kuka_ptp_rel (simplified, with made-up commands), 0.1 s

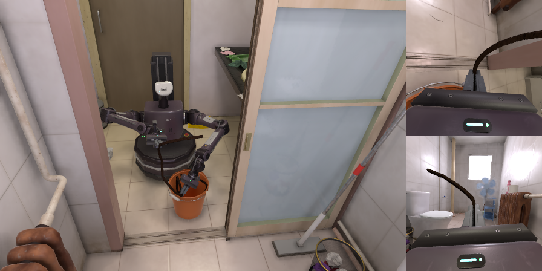R joints 128 30 -111 96 -11 -52 -68, 690 -26 725, 94 17 28, 13 -98 15, 4. L joints 103 40 -112 84 -32 13 -37, 674 92 324, 45 -55 -71, -15 -83 54, 4. Torso joints 31. Camera 1818 22 1556, -82 13 -56, 13 99 4

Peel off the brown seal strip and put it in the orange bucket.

R: GRIP(0.4)
L: GRIP(0.4)
